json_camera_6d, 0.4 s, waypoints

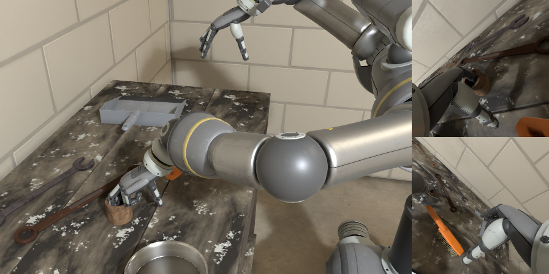R 43 -192 923, 0 86 50, -98 -11 19, 81, tips 13 -10 103, 18 89 104, 3 90 105, -11 90 102, -24 88 86. L -152 151 882, 0 87 50, 99 -6 11, 81, tips 12 10 103, 19 -88 105, 6 -89 105, -8 -34 55, -18 -33 49. Camera 1465, 0 -86 -50
{"right": {"position": [0.043, -0.192, 0.923], "rotation": [-0.216, 0.493, -0.843, -0.976, -0.106, 0.189], "gripper": 0.081, "thumb": [0.013, -0.010, 0.103], "index": [0.018, 0.089, 0.104], "middle": [0.003, 0.090, 0.105], "ring": [-0.011, 0.090, 0.102], "little": [-0.024, 0.088, 0.086]}, "left": {"position": [-0.152, 0.151, 0.882], "rotation": [-0.130, -0.498, 0.858, 0.991, -0.063, 0.114], "gripper": 0.081, "thumb": [0.012, 0.010, 0.103], "index": [0.019, -0.088, 0.105], "middle": [0.006, -0.089, 0.105], "ring": [-0.008, -0.034, 0.055], "little": [-0.018, -0.033, 0.049]}}

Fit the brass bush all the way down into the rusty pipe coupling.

{"right": {"position": [0.043, -0.191, 0.923], "rotation": [-0.216, 0.494, -0.843, -0.976, -0.105, 0.188], "gripper": 0.081, "thumb": [0.013, -0.010, 0.103], "index": [0.018, 0.089, 0.104], "middle": [0.003, 0.090, 0.105], "ring": [-0.011, 0.090, 0.102], "little": [-0.024, 0.088, 0.086]}, "left": {"position": [-0.152, 0.149, 0.881], "rotation": [-0.131, -0.497, 0.858, 0.991, -0.066, 0.113], "gripper": 0.081, "thumb": [0.012, 0.010, 0.104], "index": [0.020, -0.090, 0.104], "middle": [0.005, -0.091, 0.105], "ring": [-0.008, -0.034, 0.055], "little": [-0.018, -0.033, 0.049]}}
